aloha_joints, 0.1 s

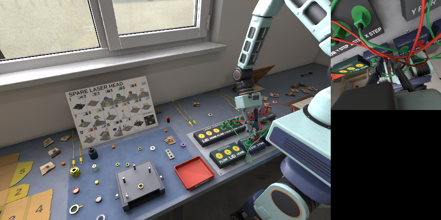R joints 6 51 4 124 2 42 6, 227 10 56, -60 10 -80, -18 -98 1, 24. Torso joints 453. Base. Camera -118 592 587, 76 -32 -57, -41 -91 -4
[0.111, 0.891, 0.064, 2.167, 0.031, 0.732, 0.104, 0.17, 0.453, 0.000, 0.000, 0.000]

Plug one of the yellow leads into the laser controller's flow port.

[0.122, 0.868, 0.070, 2.151, 0.022, 0.759, 0.081, 0.17, 0.453, 0.000, 0.000, 0.000]
